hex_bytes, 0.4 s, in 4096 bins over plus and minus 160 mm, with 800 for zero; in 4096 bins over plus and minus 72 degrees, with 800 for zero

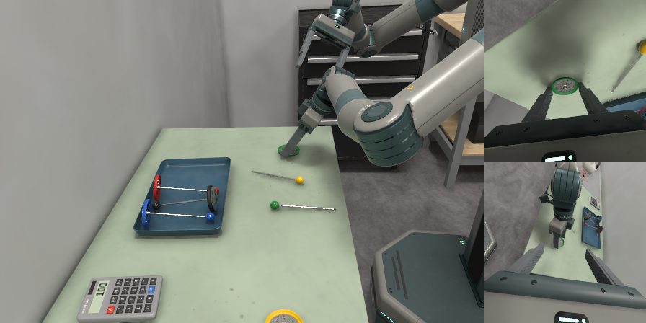R 196 398 1149, -44 67 -60, -85 -52 5, 105. L 102 589 1038, -48 85 22, -42 0 -91, 67. Camera 609, -4 52 85, 100 7 0

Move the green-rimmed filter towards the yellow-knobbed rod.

8018008018008008002E28028168078008008008DE
